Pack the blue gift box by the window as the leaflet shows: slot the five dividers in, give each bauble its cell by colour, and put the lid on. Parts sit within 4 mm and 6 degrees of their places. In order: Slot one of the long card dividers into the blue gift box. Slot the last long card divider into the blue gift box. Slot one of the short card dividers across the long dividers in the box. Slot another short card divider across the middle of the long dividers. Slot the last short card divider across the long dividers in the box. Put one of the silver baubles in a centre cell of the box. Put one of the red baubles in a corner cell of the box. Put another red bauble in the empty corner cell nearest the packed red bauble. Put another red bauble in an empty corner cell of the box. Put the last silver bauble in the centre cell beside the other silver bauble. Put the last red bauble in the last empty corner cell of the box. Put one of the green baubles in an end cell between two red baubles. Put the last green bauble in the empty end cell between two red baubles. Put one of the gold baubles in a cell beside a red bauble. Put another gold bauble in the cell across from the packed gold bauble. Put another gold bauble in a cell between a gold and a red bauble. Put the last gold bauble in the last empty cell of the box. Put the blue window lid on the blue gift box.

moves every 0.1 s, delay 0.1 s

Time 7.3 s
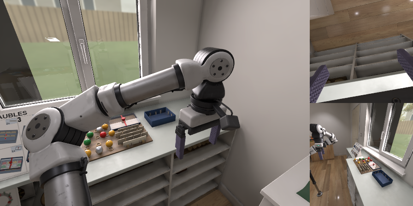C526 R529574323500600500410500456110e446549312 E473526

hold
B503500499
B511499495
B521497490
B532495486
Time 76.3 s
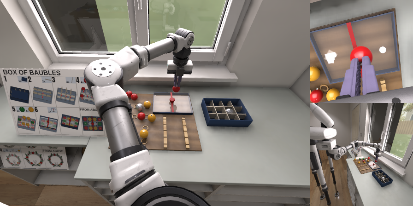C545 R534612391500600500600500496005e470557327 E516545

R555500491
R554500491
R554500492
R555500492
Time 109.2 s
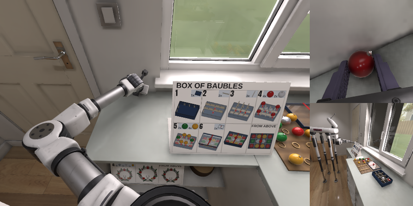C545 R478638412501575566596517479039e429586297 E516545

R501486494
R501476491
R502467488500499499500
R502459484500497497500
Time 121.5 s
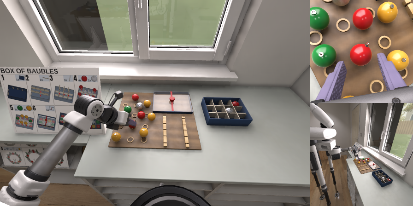C545 R471628343534587535592476469047e415600244 E516545

R503497502492499514497
R503497502491499515500
R504497502491499515497
R504497503491499515500
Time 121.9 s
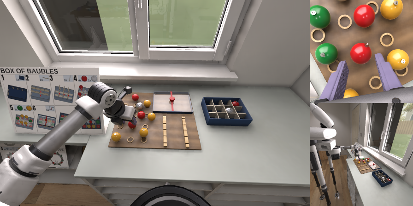C545 R472627344515596524596492472041e414585258 E516545

R504497503491499516497
R505498502491499516500
R505498502491499515497
R505498503491499515500
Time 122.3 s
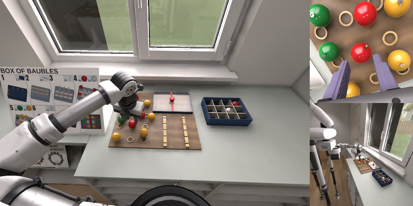C545 R474626345491599511596512473035e418572275 E516545

R506499503491499516497
R506499503492499516500e524467538
R506499504492499515497e526466535
R505499504491498515500
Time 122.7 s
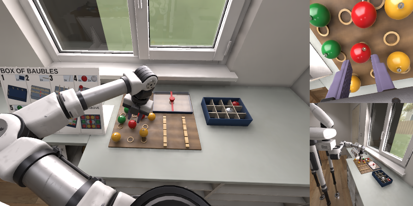C545 R476625346468595498591530472029e428559291 E516545

R506501503491498515497e529484535
R506501503491499515500e533480533
R506501503492500515497e534482531
R505501503493499514500
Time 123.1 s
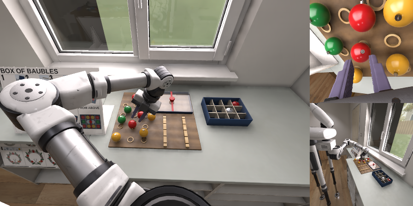C545 R479626348448584485583546469023e442551306 E516545

R504502503494499511497
R503501502496500508500
R502501501497500505500e513496509
R501500501498500503500
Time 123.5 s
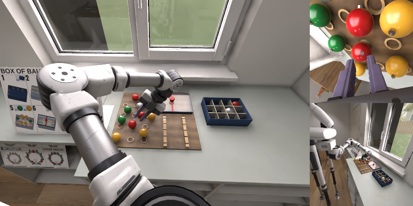C545 R480626349436573478575556466020e450551313 E516545

hold
R500500500
hold
hold
R499503499499501501495
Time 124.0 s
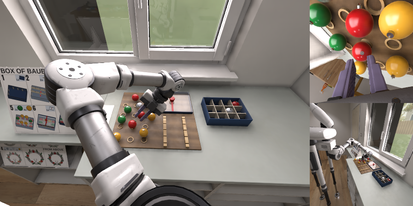C545 R480626349434572477574557465020e451551314 E516545

R498505499497501502500
R496506498495502504500e508499506
R495507498495503504500e511495506
R495506498496503503500e509494504
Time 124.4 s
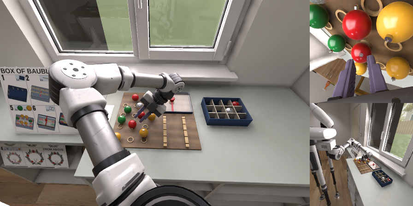C545 R479628348431568475571558460017e453550315 E516545

R494506498497502502500e506496502
R494505498e502498500
R495505498499500501500
hold
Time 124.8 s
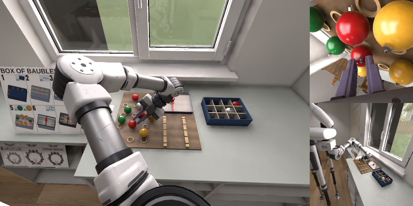C545 R477631347428565474569559457015e455549316 E516545

R499501499500500500500
R499501500500500500492
hold
R500501500
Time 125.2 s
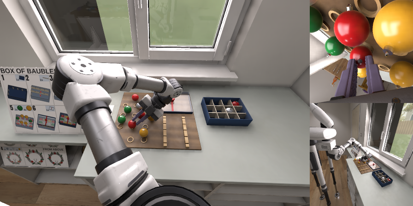C545 R476631347428564474568559456015e455550316 E516545

hold
R499501499
hold
hold
hold
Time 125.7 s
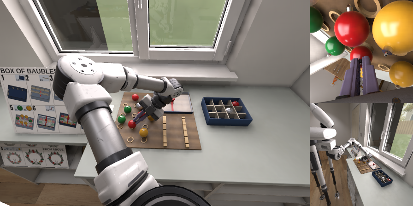C545 R477631347428564474568559456006e455549316 E516545

R499492499501500499500
R499483499501500498500
R504476500504499495500
R513475501507498492500
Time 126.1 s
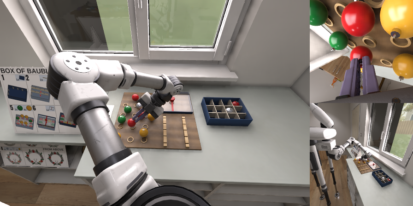C545 R477625347431568476571557458006e453545313 E516545

R529479501509498490500
R545484502510498489500
R553489503509498490500
R555492503507498491500
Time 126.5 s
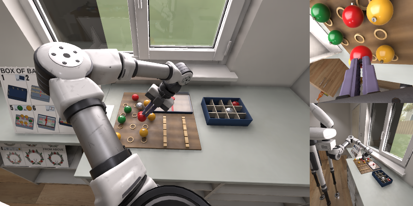C545 R494617348443580484580551468006e456540312 E516545

R555494503506498492500
R555494504506498493500
R555494503506498493500
R555494503505498493500
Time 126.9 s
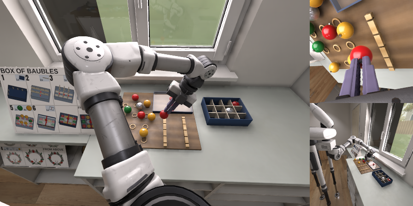C545 R518615349452587490586544475006e467540319 E516545

R555494503505499493500
R555494504505499493500
R555494503505498493500
R555494503505498493500
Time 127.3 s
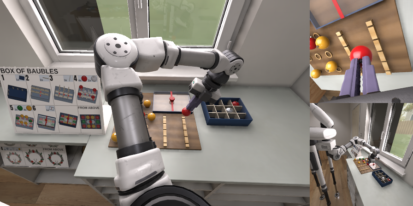C545 R542612350461592496591537480006e481541325 E516545

R555494503505499493500
R555494503505499493500
R555494504505498493500
R556494504506498492500
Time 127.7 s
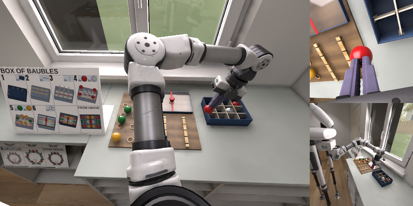C545 R567609351471596502594529485006e497542328 E516545

R556495503506498492500e534513507
R555495503506498492500e533519508
R556496503506498490500e533514504
R555497503507498489500
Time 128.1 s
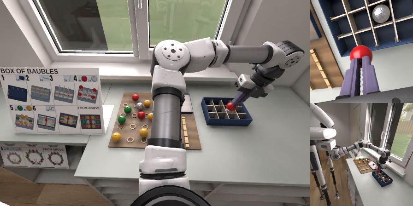C545 R591607353483598509598518490006e512548330 E516545

R547500502508497488500
R536506502508497488500
R520515501506498490500
R508522500504499493500
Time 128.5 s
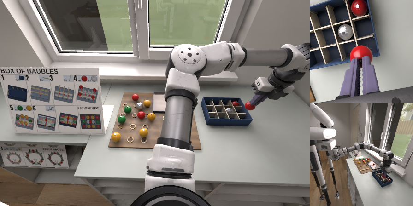C545 R607609353498598519600503495006e518550331 E516545

R501520500
R499514501
R499507501
R500502500
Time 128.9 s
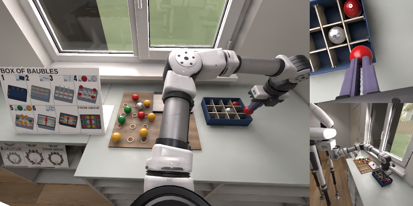C545 R607616353501598520600500496006e517553332 E516545

hold
hold
R499508500498500499500
R499516500496500499500
R499521500496500500500
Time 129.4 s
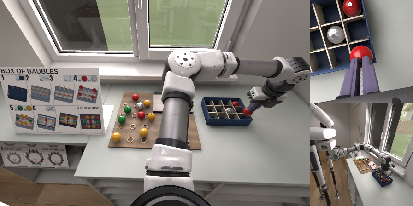C545 R607618353502598518600499496006e517554332 E516545

R500522499
R500521499
R500519500
R501513500
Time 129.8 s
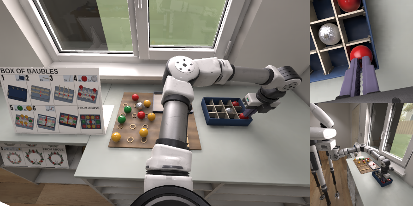C545 R607627353501599516600499496006e517559333 E516545

R500509500
hold
hold
R500500500
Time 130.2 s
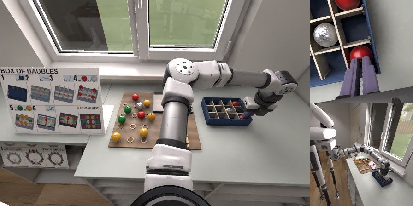C545 R607631353501599516600499496006e517561334 E516545

hold
R500500500500500500509
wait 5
R500499500
R500492500
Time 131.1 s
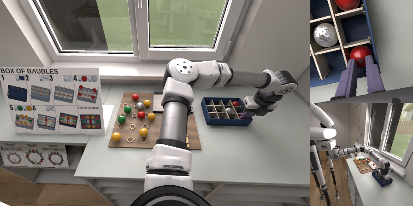C545 R607630353501599516600499496015e517561334 E516545

R497483500500500500505
R486476501
R473474502
R461479502499500500500
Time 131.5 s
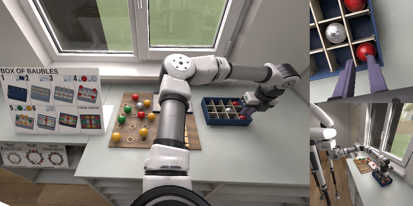C545 R601621353502599516600499496020e511555333 E516545

R453487502498500500500
R449494503497500501500
R448497503497500501500
R448499502497500500500
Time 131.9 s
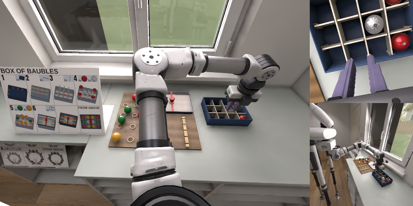C545 R580618355501599513600499496020e490552331 E516545

R448499502497500500500
R448500503
R448501503498500501500e456504485
R448500502497500501500
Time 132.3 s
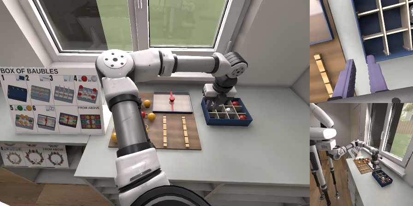C545 R560617356501599510600499496020e474551327 E516545

R448500502497500501500
R449500503497500500500
R449501503497500500500
R448501503497500501500
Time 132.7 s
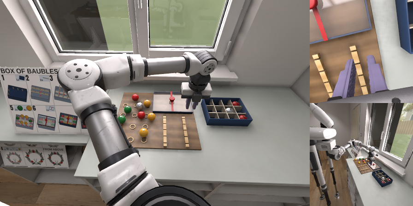C545 R535618357501600506600499495020e452554316 E516545

R448500502
R448500502498499500500
R448500503497499500500
R448501503497500501500
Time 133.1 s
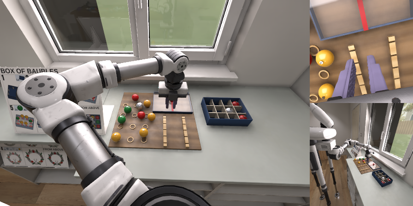C545 R512618358501600502600499496020e438555304 E516545

R449501502
R450503502499500500500
R453504503499500500500e482510477
R461507503
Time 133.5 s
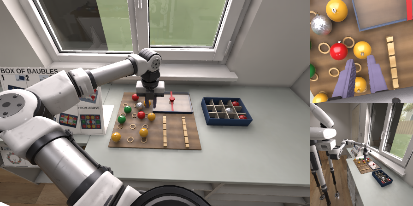C545 R491618360501600500600499496020e429558292 E516545

R471510502
R484511501
R495510500
R500506500
